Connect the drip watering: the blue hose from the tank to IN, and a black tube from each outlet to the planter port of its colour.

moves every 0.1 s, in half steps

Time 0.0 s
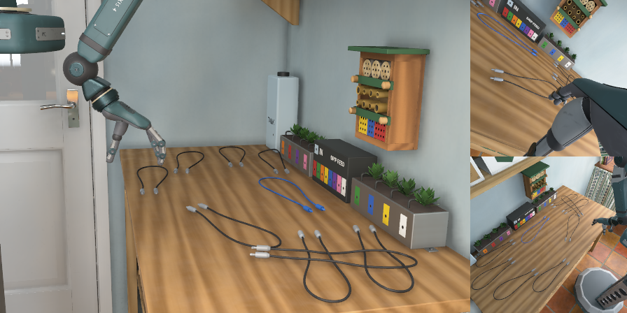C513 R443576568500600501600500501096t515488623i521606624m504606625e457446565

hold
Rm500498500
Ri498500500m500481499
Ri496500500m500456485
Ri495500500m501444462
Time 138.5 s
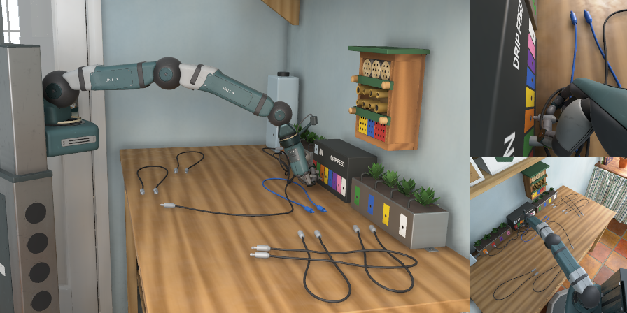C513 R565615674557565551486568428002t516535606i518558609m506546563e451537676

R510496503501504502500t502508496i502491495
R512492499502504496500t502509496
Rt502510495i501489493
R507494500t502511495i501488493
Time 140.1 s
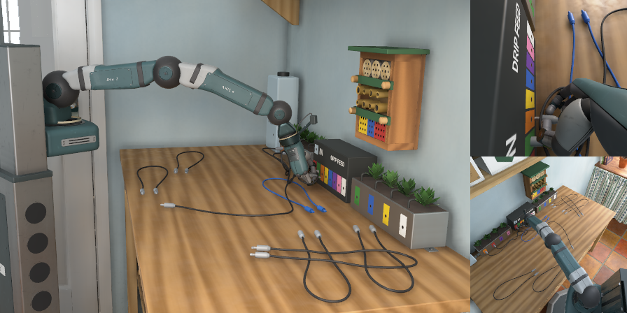C513 R565615674561561550490569428002t517535607i519558609m506545563e450532676

R500496497486486439500t501506497
R503498498490490458500t501508496i501492495
R507500500t501509496i501491495
R508498501t501508496i501492495
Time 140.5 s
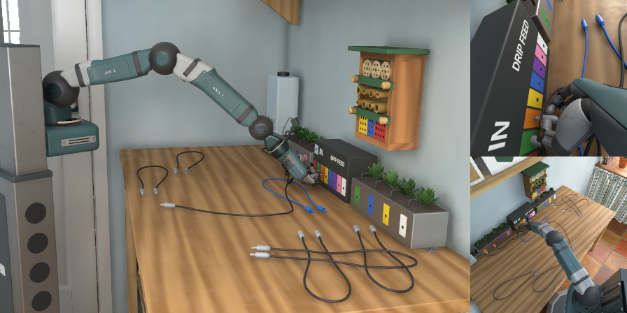C513 R566613673573545551515563424002t517535606i519558609m506545563e448524676

R510496503t501506497i500493496
Rt502507496i501492495
R507498503t502508496i501491494
Rt502510495i502490494
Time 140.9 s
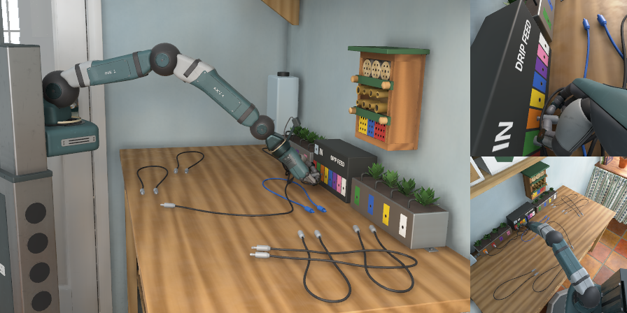C513 R567613674574544551515563424002t517535606i519558609m506545563e449525676

Rt502511495i502489494
hold
R500498500
R494498499
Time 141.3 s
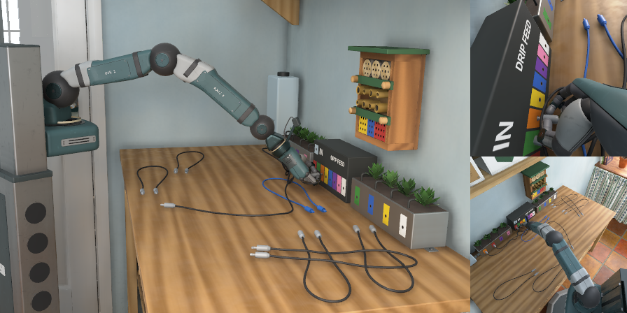C513 R567613674574544551515563424002t517535606i519558609m506546563e449525676

R492500499
R490500497t502510496i501490494
R493500497t501506497i500493495
R497500500500500500500t501505498i500494496
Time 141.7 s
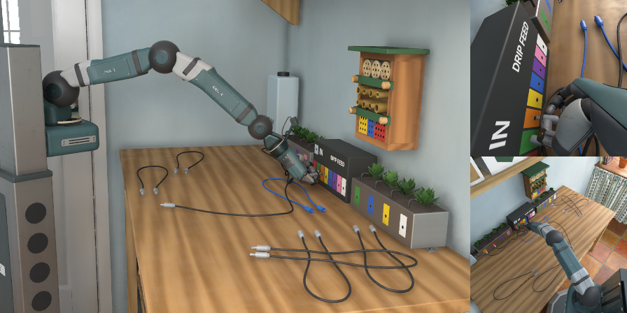C513 R565613673574544551515563424002t517535606i519558609m506546563e448523676

hold
hold
R477494495500502500500
R451488486
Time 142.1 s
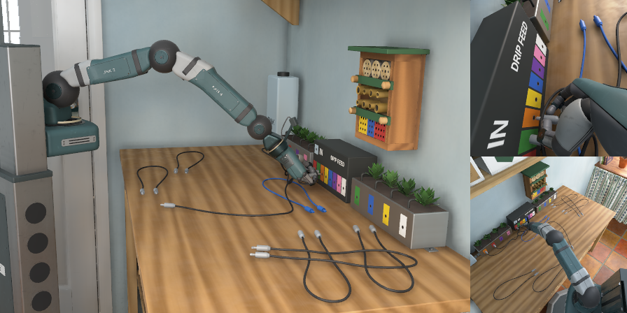C513 R564613673574544551515563424002t517535607i518558609m506546563e447522675

R426486476493498500500t501506497i501493496
R414490466486492498500t501507497
R406496459479488498500t502508496i502491495
R406500454473484497500t502509496
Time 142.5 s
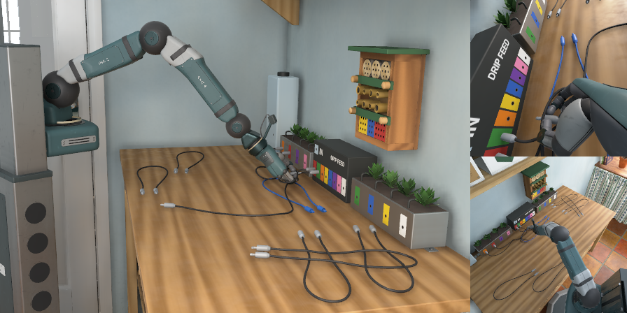C513 R547611666572548550519556419002t517535607i518558609m506546563e441508672

R405502453470482497500t502510495i502490494
R405504453469484498500t502511494i502489493
R405502453470484499500
R405502450470486499500
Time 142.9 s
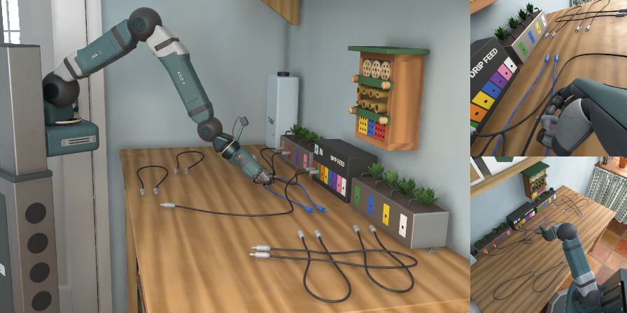C513 R529612658568556548529539413002t517535607i518558609m506546563e434499667

R406502452470488502500
R406502452470488502500
R406502452470490502500
R409504455470490502500
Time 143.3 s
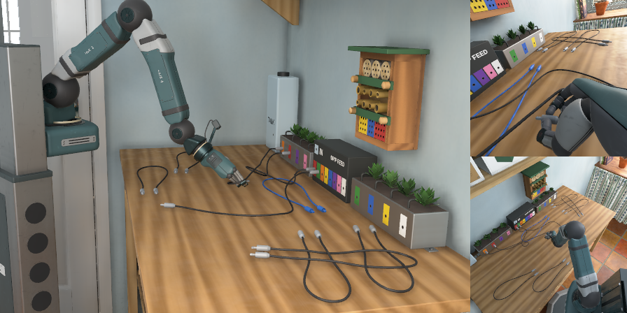C513 R506612646563567539538517409002t517535607i518557609m506546563e428493662

R426506465469488505500
R448508479472486505500
R496510505484486502500
R544512530494486499500
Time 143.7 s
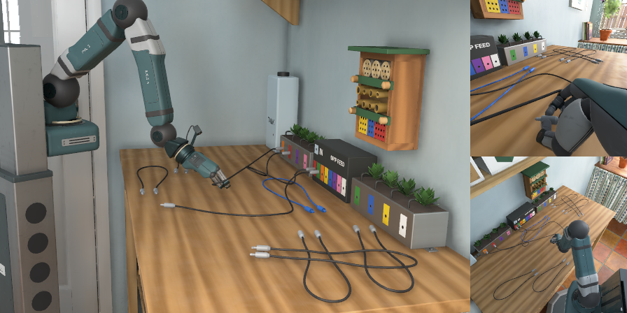C513 R496615643557576531548500412002t517534607i519556609m506546563e427493659

R571514547502486499500
R575516557503486500500
R571518557503488500500
R561522550502488499500
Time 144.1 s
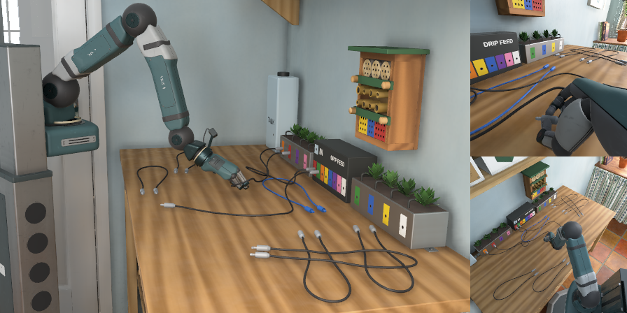C513 R510618652554576536556500417002t517534606i518557609m506546563e433498664

R547526538502492499500
R533526525500494500500
R518516514t501511495i502490494
Rt501508497i502493496
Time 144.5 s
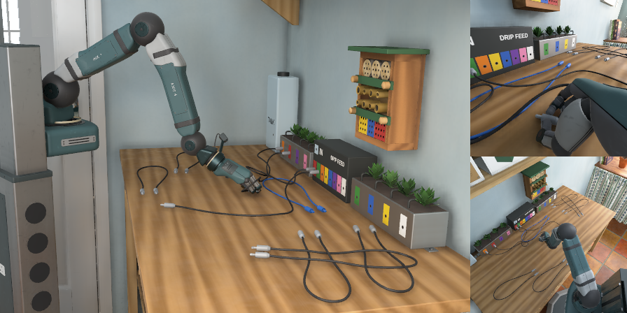C513 R517622658552576539560500420002t518534606i518557608m506546563e437503666

Rt501509497i502492496
Rt501510496i502491495
hold
Rt500504498i500497497m500499502
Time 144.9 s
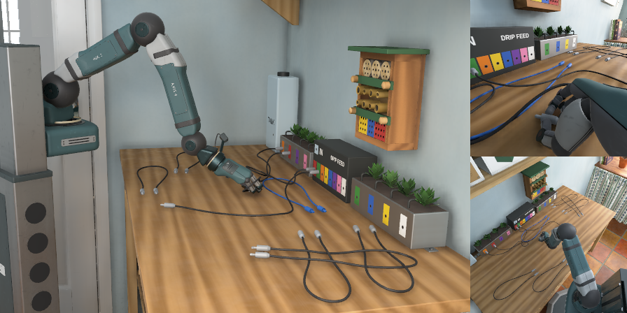C513 R518622659552576539560500420002t518535607i520557609m506546563e437504667

Rt498492501i499510499m500498507
Rt498483501i498520499m500499507
Rt497482502i497522500m500498508
Rt498483501i497514500m500500506
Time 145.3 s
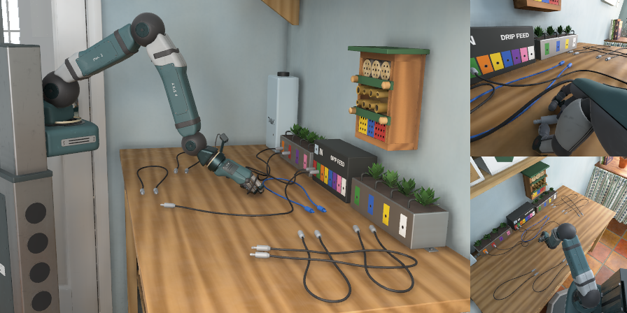C513 R518622659552576539560500420016t517526607i518569608m506544569e437504667

Rt497488500m500500503
Rt497491499m500501503
Rm500501503
R497490500t498496498m500500503
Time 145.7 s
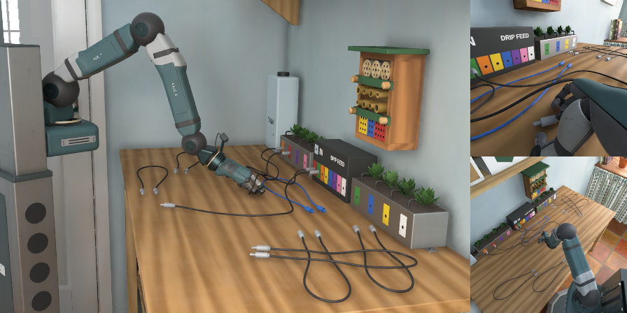C513 R518622659552576539560500420033t516513608i516579608m506544574e437503667

R496472498t498497498m500500503
R491456494t500501498m500500501
R485452489500502500500t501503499m500500499
R483458487500504500500t502503499
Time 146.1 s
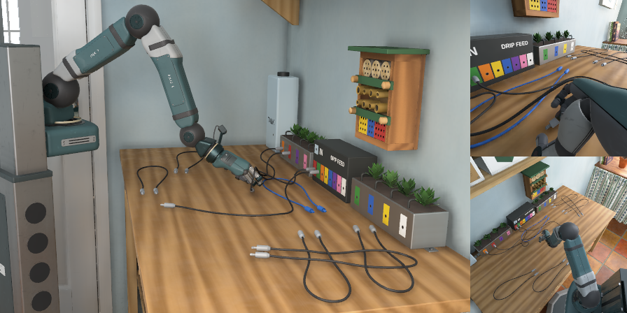C513 R516615657552576539559500420033t514514607i516579608m506544576e433497667

R486468488
R491482494t501501500
hold
hold
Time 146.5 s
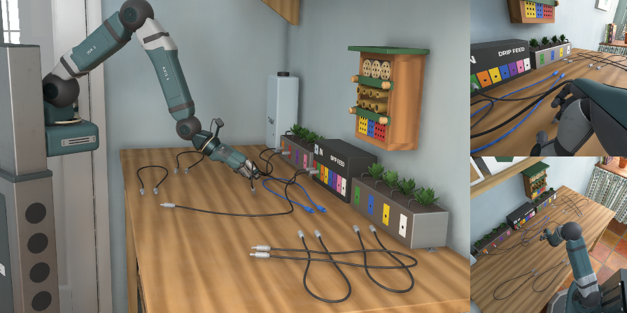C513 R514610656553576538558500419031t516515607i516579608m506544575e430493667

R500500500
hold
hold
hold
